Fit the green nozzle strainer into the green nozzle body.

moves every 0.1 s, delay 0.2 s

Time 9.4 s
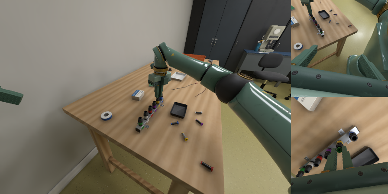C533 R520577371500600500582500557014e567536319 L451526275571564528531506405110e377552242

R501486499
R500483499
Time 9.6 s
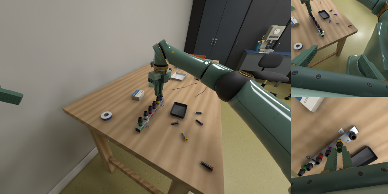C533 R520575372500600500582500557014e567534319 L451526275571564528531506405110e377552242

R499480498
R498478495
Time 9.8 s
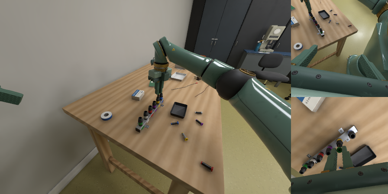C533 R520572371500600500582500557014e567532319 L451526275571564528531506405110e377552242

R493482484
R486488472
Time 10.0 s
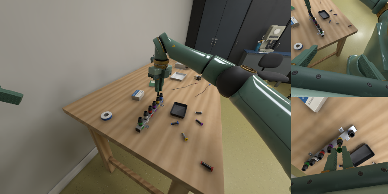C533 R520568371500600500582500557014e566530318 L451526275571564528531506405110e377552242

R481494463
R479498458
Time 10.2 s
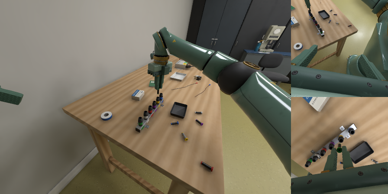C533 R518564369500600500582500557014e566528318 L451526275571564528531506405110e377552242

R478500455
R478500455
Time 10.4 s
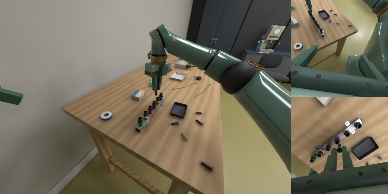C533 R514563362500600500582500557014e568528318 L451526275571564528531506405110e377552242

R478501456e498499500
R479502458e496497500
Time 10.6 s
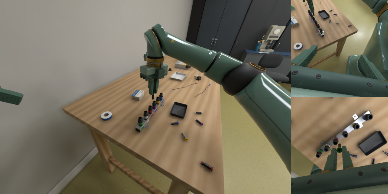C533 R510563353500600501582500557014e569529318 L451526275571564528531506405110e377552242

R482506464e494503501
R486511472e491511503
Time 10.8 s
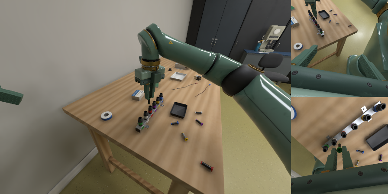C533 R505563344500600501582500557014e569529318 L451526275571564528531506405110e377552242

R491513483
R496512492
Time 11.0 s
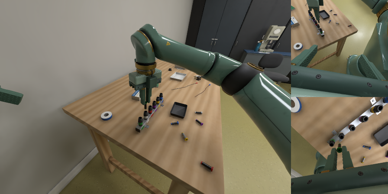C533 R501564336500600501582500557014e568529318 L451526275571564528531506405110e377552242

R499506498500500500500
hold
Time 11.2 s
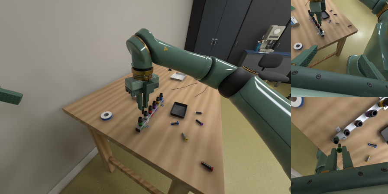C533 R499566332500600500582500557014e567532319 L451526275571564528531506405110e377552242

hold
R498501499
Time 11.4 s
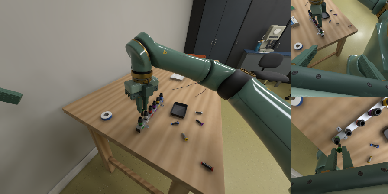C533 R498568332499600500582500557014e566533319 L451525275571564528531506405110e377552242

R495503499500500501500
R495504500
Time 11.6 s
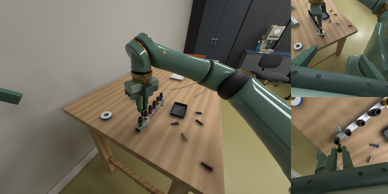C533 R498568332500600500582500557014e566533319 L451525275571564528531506405110e377552242

R496504500
hold
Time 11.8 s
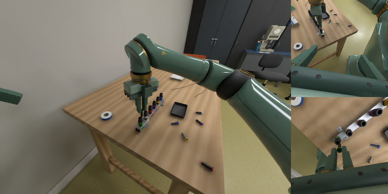C533 R497569332499600500582501557014e566533319 L451525275571564528531506405110e377552242

R499501499
hold
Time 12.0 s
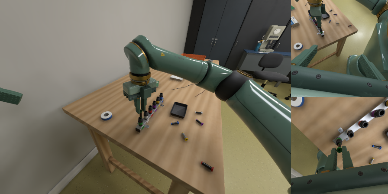C533 R496570332499600500582501557014e565534319 L451525275571564528531506405110e377552242

hold
hold
R500500500
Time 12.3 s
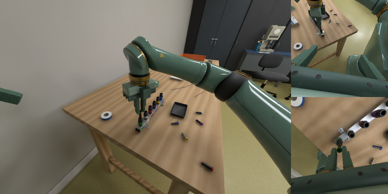C533 R496570332499600500582501557014e565534319 L451525275571564528531506405110e377552242

R500501500501500501500
R500502499
R501502499
R501503499
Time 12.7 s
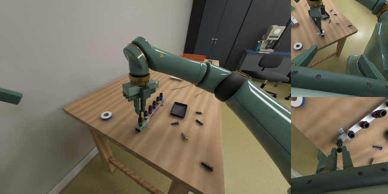C533 R496571332498600501582501557014e565535319 L451525275571564528531506405110e377552242

R500504500
R500505500
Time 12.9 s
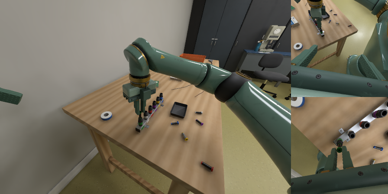C533 R496571332498600501582501557014e565535319 L451525275571564528531506405110e377552242

R500505500
R500505499
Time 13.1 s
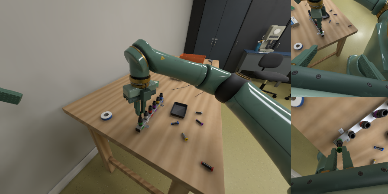C533 R496572332498600501582501557014e566536319 L451525275571564528531506405110e377552242

R500505499
R501505499
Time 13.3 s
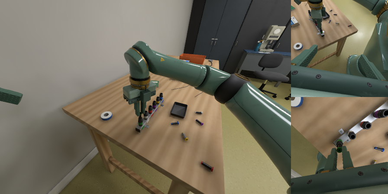C533 R496573332498600501582501557014e566537319 L451525275571564528531506405110e377552242

R501505500
R500505500
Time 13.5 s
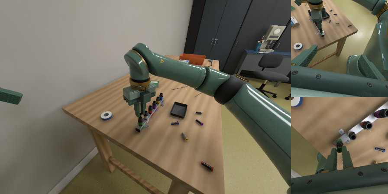C533 R496574332498600501582501557014e566538319 L451525275571564528531506405110e377552242

R500505500
R500505499
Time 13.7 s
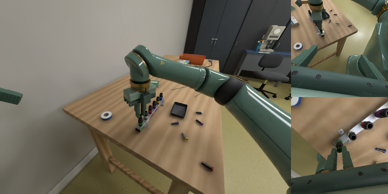C533 R496576332498600501582501557014e566538319 L451525275571564528531506405110e377552242

R501505499
R500504500
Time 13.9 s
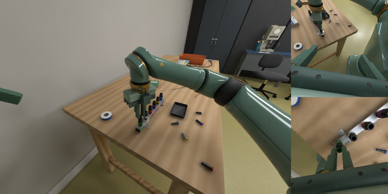C533 R496577332498600501582501557014e566539319 L451525275571564528532506405110e377552242

R500502500
hold
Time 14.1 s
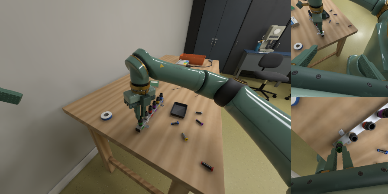C533 R496578332498600501582501557014e566540319 L451525275571564528531506405110e377552242

hold
hold
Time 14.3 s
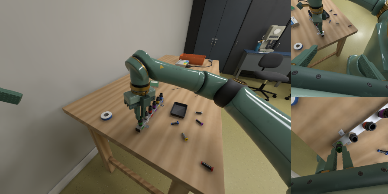C533 R496579332498600501582501557014e566540319 L451525275571564528531506405110e377552242

R500500500500500500516
hold
hold
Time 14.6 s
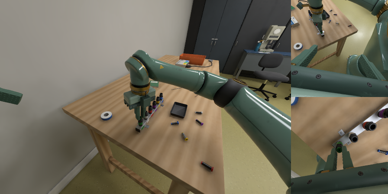C533 R496579332498600501582501557014e566540319 L451525275571564528531506405110e377552242

hold
hold
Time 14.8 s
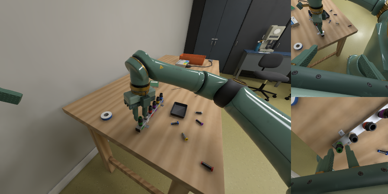C533 R496579332498600501582501557030e566540319 L451525275571564528531506405110e377552242

R501495499
R501489499500500500510
R501479498502500501500
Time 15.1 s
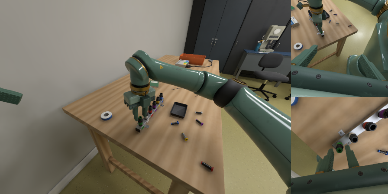C533 R496579332498600501582501557030e566540319 L451525275571564528531506405110e377552242

R502473495505500503506
R505473492509500506500
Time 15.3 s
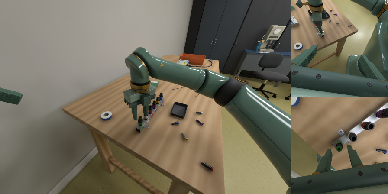C533 R496576332498600501582501557040e566539319 L451525275571564528531506405110e377552242

R507477491512500509505
R508480490514500510500
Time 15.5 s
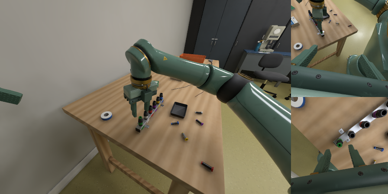C533 R497570331495600506582501557046e567536319 L451525275571564528531506405110e378552242

R508482489515500510505
R508482489515501509500
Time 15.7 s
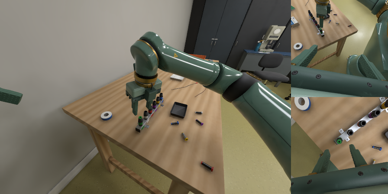C533 R498566329488598515582501557051e571535319 L451525275571564528531506405110e377552242

R508483489514501509503
R507485491512500508500e514504497
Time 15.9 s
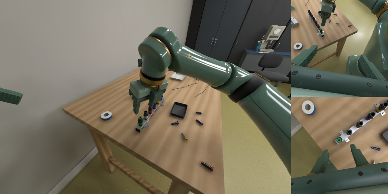C533 R500562327481595526582501557056e576535318 L451525275571564528531506405110e377552242

R505488493510500507500
R503492495507500505500
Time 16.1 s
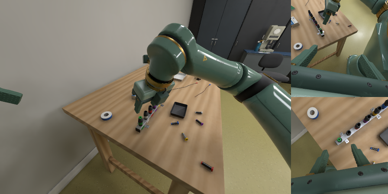C533 R501558324476590536583500556059e579535317 L451525275571564528531506405110e377552242

R502495496504500503500
R501497498
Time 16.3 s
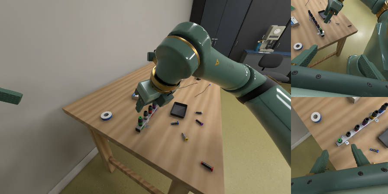C533 R502556323471586542583500556059e582536316 L451525275571564528531506405110e377552242

hold
hold
